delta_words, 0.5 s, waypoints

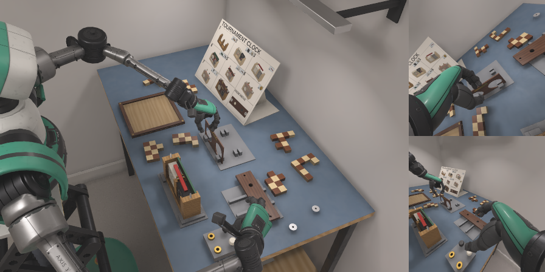R 98 889 597, -29 78 55, 66 -25 71, 80, tips 15 -1 125, 23 94 126, 6 94 125, -10 41 66, -21 39 59. L 9 950 1011, 1 100 0, -93 0 -38, 23, tips 15 -28 124, 24 -66 125, 6 -66 125, -10 -40 66, -22 -39 60. Base. Camera 1096, 0 70 71, 100 0 0

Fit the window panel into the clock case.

R down 1 tipaway 0 close 1t500500500i500500500m500500500r500500500l500500500 L right 24 away 50 tipaway 0 open 1t500500500i500499501m500500500r500500500l500500500 B500500499
